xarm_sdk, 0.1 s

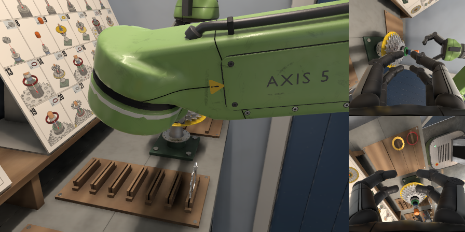R 506 -198 150, 0 0 -100, -96 29 0, 36, tips 18 -26 131, 18 26 131, -18 26 131, -18 -26 130. L 507 -12 143, 11 -93 -35, -2 -36 93, 13, tips 19 14 147, 18 -14 147, -18 -14 146, -18 14 147. Base. Camera 397 435 300, 22 -89 -41, -97 -24 2
right.set_servo_cartesian([506.5, -198.3, 150.4, 180.0, -0.1, -106.6])
right.set_gripper_position(240)
right.move_thumb(18.5, -26.0, 130.7)
right.move_index(18.4, 25.6, 130.9)
right.move_middle(-18.4, 26.0, 130.7)
right.move_ring(-18.4, -25.5, 130.5)
left.set_servo_cartesian([506.7, -11.7, 142.9, 110.8, -3.4, 5.8])
left.set_gripper_position(86)
left.move_thumb(18.5, 14.4, 146.8)
left.move_index(18.4, -14.3, 146.5)
left.move_middle(-18.4, -14.1, 146.5)
left.move_ring(-18.4, 14.2, 146.7)
base.move(0.0, 0.0, 0.0)

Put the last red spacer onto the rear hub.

right.set_servo_cartesian([490.7, -224.4, 108.6, 180.3, 0.1, -131.9])
right.set_gripper_position(239)
right.move_thumb(18.5, -25.7, 130.7)
right.move_index(18.4, 25.5, 131.0)
right.move_middle(-18.4, 26.2, 130.8)
right.move_ring(-18.4, -25.8, 130.6)
left.set_servo_cartesian([501.3, -0.9, 149.3, 113.7, -7.9, 0.0])
left.set_gripper_position(91)
left.move_thumb(18.5, 14.7, 146.9)
left.move_index(18.4, -14.7, 146.9)
left.move_middle(-18.4, -14.4, 146.8)
left.move_ring(-18.4, 14.7, 146.9)
base.move(0.0, -0.2, 0.0)
